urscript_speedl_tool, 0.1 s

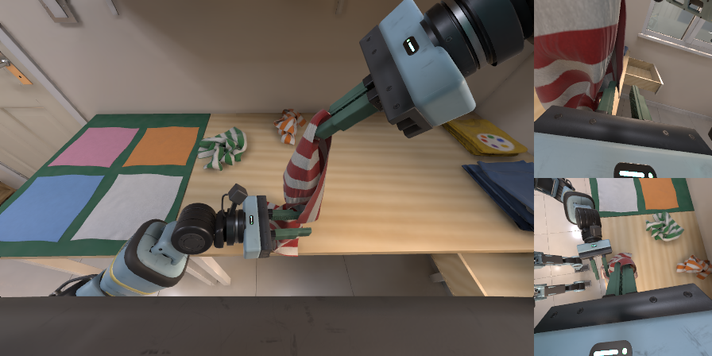R 79 145 205, -57 79 20, -3 -27 96, 2. L 73 345 155, 99 14 10, 11 -1 -99, 26. Base. Head 0 52. Camera 1306, 0 78 62, 100 0 0

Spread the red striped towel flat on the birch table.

speedl(in_tool([0.000, 0.000, 0.000, 0.00, 0.00, 0.00]), a=5) # right
rq_move(255) # right
speedl(in_tool([-0.001, -0.010, -0.004, 0.00, 0.00, 0.00]), a=5) # left
rq_move(214) # left
set_base([0.000, 0.000, 0.00])
set_head([0.00, 0.00])
